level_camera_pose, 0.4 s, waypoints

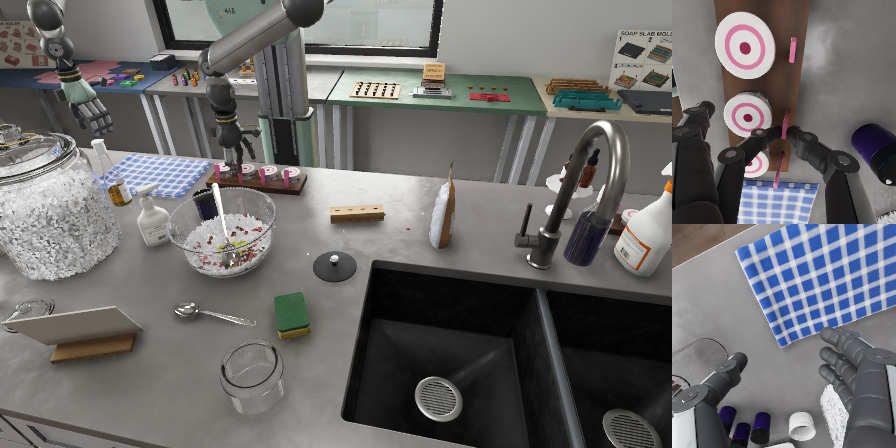R -770 502 1157, 0 100 0, 87 0 -49, 78, tips 0 -50 145, 23 46 147, 0 46 147, -23 47 147. L -323 612 1080, 2 100 -1, -19 -1 -98, 1, tips 0 11 145, 23 -78 145, 0 -8 147, -23 -89 140. Base. Camera 1597, -2 62 79, 100 3 0
R308625539500600500587500451078t500500500i500500500m500500500r500500500 L419653520502600499481499402001t500500500i500500500m500500500r500500500 B500500500

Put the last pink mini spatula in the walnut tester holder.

R308625539500600500587499451078 L419653520502600499481499402007t500504500m500496500
